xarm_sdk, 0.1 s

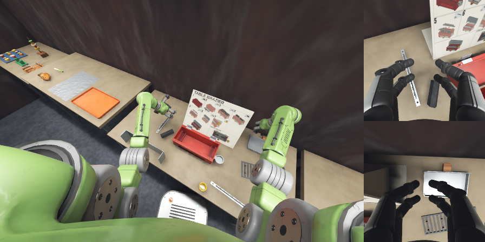R 591 -408 148, 27 -7 -96, -27 -96 0, 17, tips 18 -17 147, 18 17 146, -18 17 146, -18 -17 146. L 633 193 160, 44 -38 -82, -65 -76 0, 43, tips 19 30 146, 18 -29 147, -18 -29 147, -18 29 147. Base. Camera 105 13 819, 57 11 -81, 18 -98 0
right.set_servo_cartesian([591.3, -408.2, 147.9, -179.8, -16.1, -15.8])
right.set_gripper_position(117)
right.move_thumb(18.4, -16.9, 146.5)
right.move_index(18.4, 16.5, 146.4)
right.move_middle(-18.4, 16.9, 146.3)
right.move_ring(-18.4, -16.9, 146.3)
left.set_servo_cartesian([632.6, 192.8, 160.4, 179.7, -35.2, -40.1])
left.set_gripper_position(289)
left.move_thumb(18.8, 29.6, 146.2)
left.move_index(18.4, -29.3, 146.8)
left.move_middle(-18.4, -29.3, 147.0)
left.move_ring(-18.4, 29.4, 146.8)
base.move(0.0, 0.0, 0.0)

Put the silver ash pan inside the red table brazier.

right.set_servo_cartesian([592.9, -408.8, 94.5, -180.0, -7.1, -18.2])
right.set_gripper_position(120)
right.move_thumb(18.4, -16.6, 146.2)
right.move_index(18.4, 16.9, 146.5)
right.move_middle(-18.4, 17.2, 146.4)
right.move_ring(-18.4, -17.2, 146.4)
left.set_servo_cartesian([632.8, 192.8, 160.2, 179.6, -35.1, -40.1])
left.set_gripper_position(287)
left.move_thumb(18.8, 29.7, 146.2)
left.move_index(18.4, -29.2, 146.9)
left.move_middle(-18.4, -29.2, 147.0)
left.move_ring(-18.4, 29.3, 146.9)
base.move(0.1, 0.1, 0.0)
